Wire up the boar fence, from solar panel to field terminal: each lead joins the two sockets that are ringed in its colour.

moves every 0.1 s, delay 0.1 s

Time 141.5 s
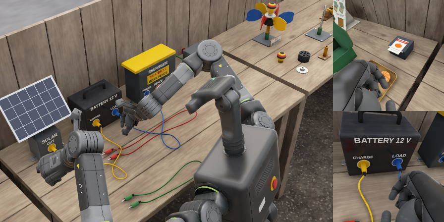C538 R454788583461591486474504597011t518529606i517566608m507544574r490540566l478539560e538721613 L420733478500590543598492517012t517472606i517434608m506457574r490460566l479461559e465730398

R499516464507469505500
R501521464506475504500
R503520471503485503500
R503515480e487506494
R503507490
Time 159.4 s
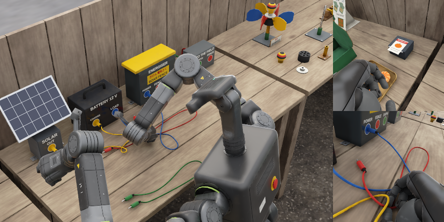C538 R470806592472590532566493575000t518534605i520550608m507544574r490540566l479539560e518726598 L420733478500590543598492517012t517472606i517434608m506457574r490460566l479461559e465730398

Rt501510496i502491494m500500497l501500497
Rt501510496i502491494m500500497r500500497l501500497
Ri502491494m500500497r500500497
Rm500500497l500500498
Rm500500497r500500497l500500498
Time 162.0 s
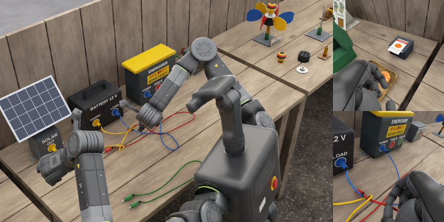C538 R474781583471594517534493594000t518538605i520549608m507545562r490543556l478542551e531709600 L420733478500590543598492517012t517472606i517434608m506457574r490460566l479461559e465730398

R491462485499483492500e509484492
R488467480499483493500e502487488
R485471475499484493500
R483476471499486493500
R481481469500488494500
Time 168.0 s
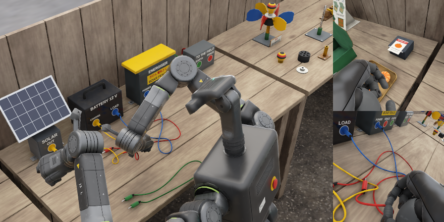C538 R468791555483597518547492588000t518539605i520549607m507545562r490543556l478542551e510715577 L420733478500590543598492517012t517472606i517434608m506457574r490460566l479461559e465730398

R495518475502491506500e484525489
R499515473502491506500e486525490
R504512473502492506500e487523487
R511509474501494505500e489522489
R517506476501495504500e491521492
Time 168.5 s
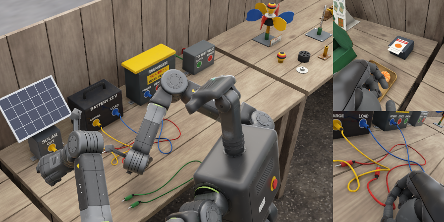C538 R466800543471594518535493593000t518539605i520549607m507545562r490543556l478542551e503727572 L420733478500590543598492517012t517472606i517434608m506457574r490460566l479461559e465730398

R524505481e492523496
R528503486e495515498
R531502491500500501500
R531501494
R525501497
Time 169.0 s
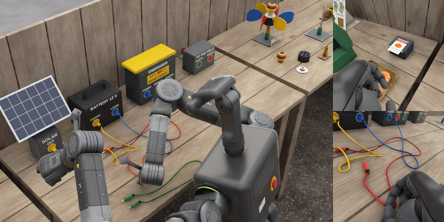C538 R476802534467593518531493595000t518539605i520549607m507545562r490543556l478542551e500735570 L420733478500590543598492517012t517472606i517434608m506457574r490460566l479461559e465730398

R517500499
R509500500
hold
hold
hold
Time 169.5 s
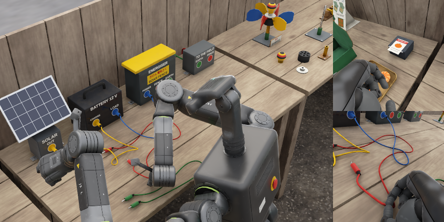C538 R483803533466592518531493595000t518539605i520549607m507545562r490543556l478542551e500736570 L420733478500590543598492517012t517472606i517434608m506457574r490460566l479461559e465730398

R501504500t501508497i502492494m500500501
R501509500t500501499i500502498m500499505r500500503l501498502
R501509500t500493502i499512500m500499506r501496506l500499504
Rt500490502i498516500m499499506r500497509l501498505
Rt500489502i498515500
R501497501t500495500i499507500m500500506l500500502
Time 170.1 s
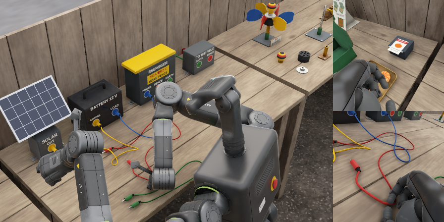C538 R483806532466592518531493595003t518534606i519559607m507544568r490540562l478540555e499737569 L420733478500590543598492517012t517472606i517434608m506457574r490460566l479461559e465730398

R500491502t499497500m500500505r500500502l500500502
R497484505500501500500t499500500i500499501l500499502
R489478511500508500500l501499503e506482504
R481476517501517501500t500501500e507478503
R476482520501525502500e505482498
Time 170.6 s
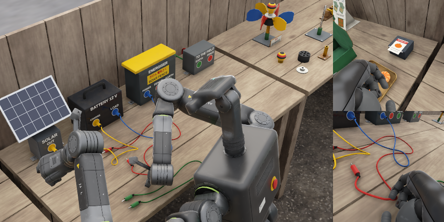C538 R481801534467593519534493594012t517528607i518566608m506543574r490540566l479539558e500734571 L420733478500590543598492517012t517472606i517434608m506457574r490460566l479461559e465730398

R474492521502530503500e501492494
R473500522502531503500e498500492
R474504522502529502500e496506492
R479504518501519502500e496507494
R485504513500510501500
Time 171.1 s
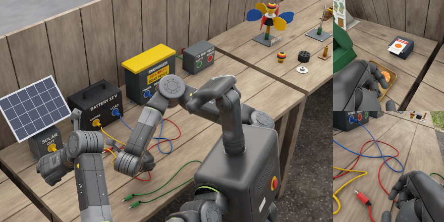C538 R469797545477591535573492568011t517529606i518566608m506543574r490540566l479539560e501730569 L420733478500590543598492517012t517472606i517434608m506457574r490460566l479461559e465730398

R492501508
hold
hold
hold
hold
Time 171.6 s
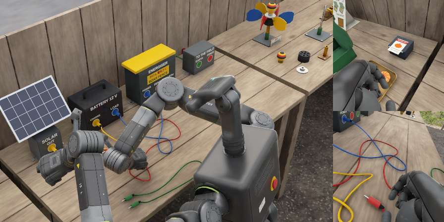C538 R465798549480591537579493561011t517529606i518566608m506543574r490540566l479539560e500732569 L420733478500590543598492517012t517472606i517434608m506457574r490460566l479461559e465730398

R500502505501505501500
R498505510501510501500
R496509515500515501500
R496511517500516501500e497511501
R498514513500511500500e498512502
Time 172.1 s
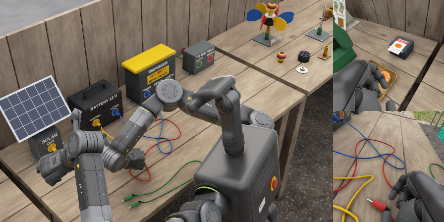C538 R464800552483590540585493552011t517529606i518566608m506543574r490540566l479539560e500734570 L420733478500590543598492517012t517472606i517434608m506457574r490460566l479461559e465730398

R500515506e497513500
R501512501e497513500
R501507500e498508499
Re499505499
Rt499499501
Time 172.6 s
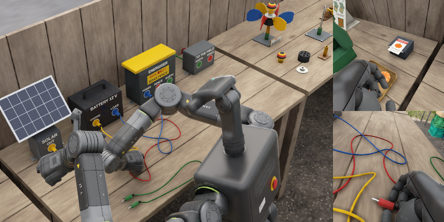C538 R463806555487590541590493543010t519530605i518566608m506543574r490540566l479539560e499739570 L420733478500590543598492517012t517472606i517434608m506457574r490460566l479461559e465730398

Rt498498502
hold
Rt498498503
Rt499503502i501495500
R501502501
Rt499503501i501494499
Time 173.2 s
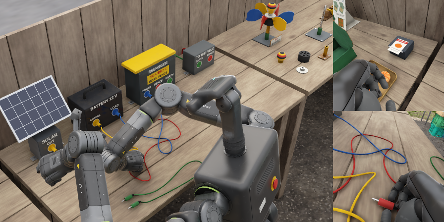C538 R463806555487590541590494543008t519531605i518563608m506543574r490540566l479539560e499739571 L420733478500590543598492517012t517472606i517434608m506457574r490460566l479461559e465730398

R502501502t499503501i500494500
Ri500495500
R502501501t499500501i500498500
Rt499501500i500497498m500500499r500500499l500501499
Rt499505498i501494496m500500497r500500497l500500498
R502497501t500508496i502491494l501500497
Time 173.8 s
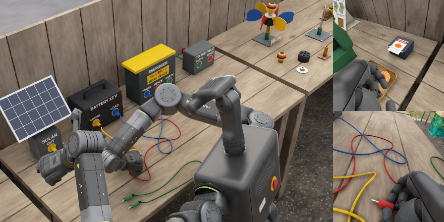C538 R463806555487590541590493543002t519533605i518558608m506543574r490540566l479539559e499739571 L420733478500590543598492517012t517472606i517434608m506457574r490460566l479461559e465730398

R503491503t500507497m500500497r500500497l501500497
R504478507t500509497i502490495m500500497r500500497e505480502
R506463511500499501500t500506498i501493497m500500497r500500497l501500497e511466506
R507449515499498503500t500503499i501496499m500500497r500500497l500500498e517455510
R508439518498497503500m500500497r500500497l500500498e523451512
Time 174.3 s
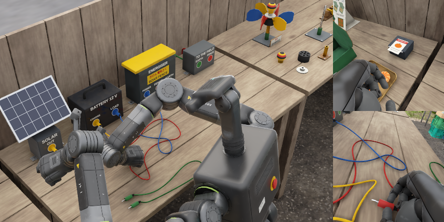C538 R464799558487590541590493544001t518534606i519557607m506544569r490540562l479539555e501732572 L420733478500590543598492517012t517472606i517434608m506457574r490460566l479461559e465730398

R509435520498497504500m500500497r500501497l500501498e529449513
R509434520498496504500m500500497e532451510
R509434521497496505500e537449505
R509434521497495505500m500501498r500501498l500501499e542447497
R513440526497495505500e544455503
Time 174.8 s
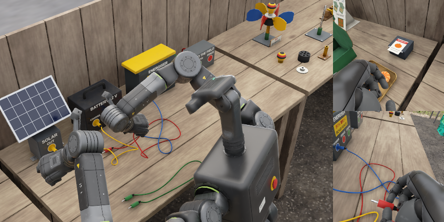C538 R467769567478590537587501549001t518534606i519557608m506544565r490540558l479540552e516708578 L420733478500590543598492517012t517472606i517434608m506457574r490460566l479461559e465730398

R518449536497495505500e545469519
R524473546496495506500r499502499l500501499e544485537
R527498554496495506500e545497548
R530519556496495506500e544508551
R530530555496495505500e542519554
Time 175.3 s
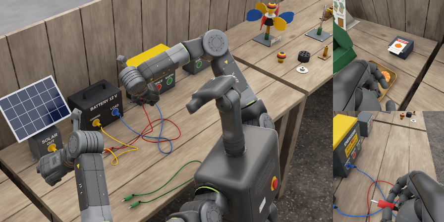C538 R475750584466590528582513556002t518534606i519557608m506545563r490542556l478542551e539694589 L420733478500590543598492517012t517472606i517434608m506457574r490460566l479461559e465730398

R529532552496495506500t500505498i500494497e543525552
R529534552496495505500t501506497i501493496
R530534552496495505500t501505498i501494497m500501499
R530535552496495505500t501504498i501496498e549543542
R528534553497495505500i500495498e548547536
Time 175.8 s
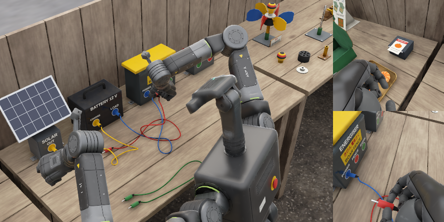C538 R489766610456588519575524562002t519534606i519557608m506545563r490543556l478542551e561706614 L420733478500590543598492517012t517472606i517434608m506457574r490460566l479461559e466730398

R525534554497496504500e546548529
R519535554497496503500t500505498i501494497e540547522
R512536555497497503500t500506497i501493496e531546517
R505535552498498502500t500507497e520536511
R499531548t501508496i502492495e506527507
